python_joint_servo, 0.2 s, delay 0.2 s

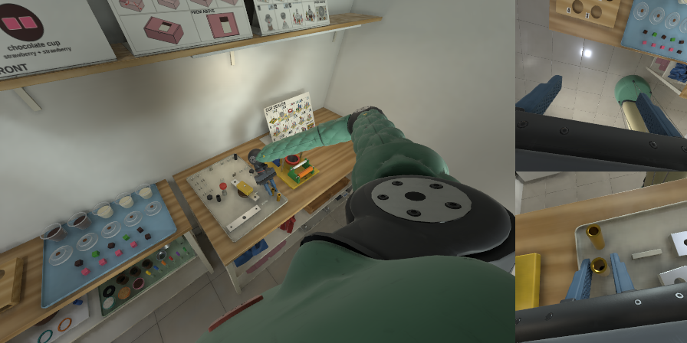R joints 62 61 -100 93 -85 92 29, 537 -474 37, -67 -3 -74, -5 100 0, 28. L joints -7 109 12 105 109 -90 18, 625 635 593, 0 0 -100, 0 -100 0, 110. Torso joints 852. Base. Head -38 47. Camera 124 -47 830, 54 -42 -73, -61 -79 0
right.servo_j([1.081, 1.068, -1.745, 1.629, -1.486, 1.614, 0.510])
right.gripper.move(0.028)
left.servo_j([-0.125, 1.895, 0.216, 1.824, 1.902, -1.564, 0.308])
left.gripper.move(0.110)
torso.move(0.852)
base.move(0.000, 0.000, 0.000)
head.move(-0.656, 0.819)

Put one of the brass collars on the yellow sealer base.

right.servo_j([1.085, 1.073, -1.743, 1.636, -1.484, 1.618, 0.513])
right.gripper.move(0.000)
head.move(-0.654, 0.818)
